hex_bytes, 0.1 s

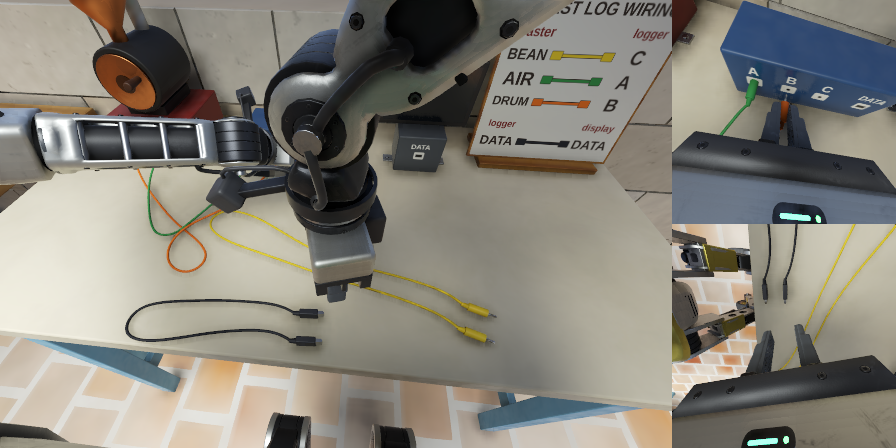R -3 287 160, 0 100 0, -19 0 98, 30. L -123 358 493, 7 65 76, 100 0 -9, 11. Base. Head 5 50. Camera 414, 0 77 64, 100 0 0

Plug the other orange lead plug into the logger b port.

800800800800800800B9D822804825800800800FF8800800800800800
